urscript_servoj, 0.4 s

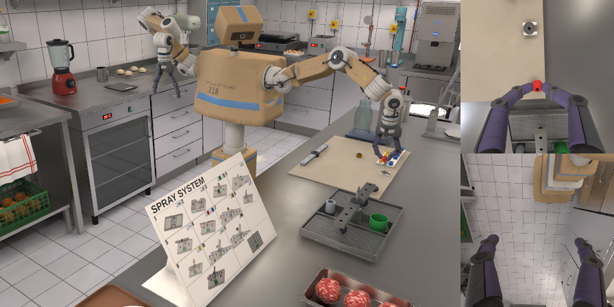R joints 149 27 -110 119 -71 49 92, 288 -192 289, 0 0 -100, 0 100 0, 126, tips 0 -74 146, 0 74 147. L joints -10 121 -54 63 -47 52 -21, 94 766 144, -12 1 -99, 2 100 0, 12, tips 0 15 145, 0 -14 146. Torso joints 551. Base. Camera 1620 1065 774, -76 -51 -40, -56 83 1
servoj([2.6068, 0.4641, -1.9147, 2.0848, -1.2339, 0.8582, 1.6110]) # right
rq_move(0) # right
set_thumb([0.000, -0.074, 0.146]) # right
set_index([0.000, 0.074, 0.147]) # right
servoj([-0.1768, 2.1147, -0.9511, 1.0923, -0.8146, 0.9137, -0.3749]) # left
rq_move(231) # left
set_thumb([0.000, 0.015, 0.145]) # left
set_index([0.000, -0.014, 0.146]) # left
set_torso([0.551])
set_base([0.000, 0.000, 0.0000])

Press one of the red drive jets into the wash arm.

servoj([2.6089, 0.4660, -1.9116, 2.0895, -1.2332, 0.8594, 1.6156]) # right
servoj([-0.1707, 2.1146, -0.9561, 1.0936, -0.8146, 0.9129, -0.3769]) # left
rq_move(255) # left
set_thumb([0.000, -0.005, 0.136]) # left
set_index([0.000, 0.017, 0.130]) # left
set_base([0.083, 0.001, -0.0014])
